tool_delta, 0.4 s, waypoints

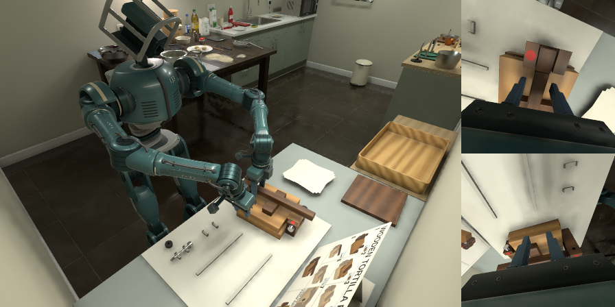R 45 686 617, 21 94 26, -77 0 64, 32. L 111 718 757, 0 100 0, 59 0 81, 48. Base. Camera 824, 0 59 81, 100 -1 0

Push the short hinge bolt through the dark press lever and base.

R500500500 L501501425499501500500 B500500500
